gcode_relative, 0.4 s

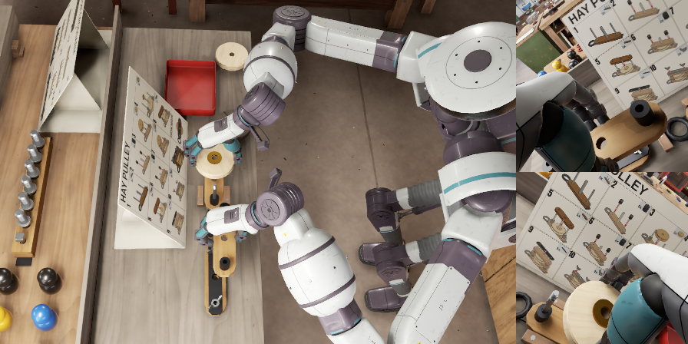R 751 0 137, -1 0 -100, 100 -1 -1, 100, tips 22 -2 153, 34 117 155, 9 119 154. L 729 244 155, 0 0 -100, -100 -1 0, 49, tips 22 -22 153, 35 -92 155, 9 -92 155. Base. Camera 779 853 1507, -9 -51 -86, -100 4 8

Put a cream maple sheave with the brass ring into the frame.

T1 G91 G1 X0.2 Y0.3 Z-6.4 A0.0 B0.0 C0.0 S85.1
T2 G91 G1 X0.0 Y0.0 Z0.0 A0.0 B0.0 C0.0 S34.4
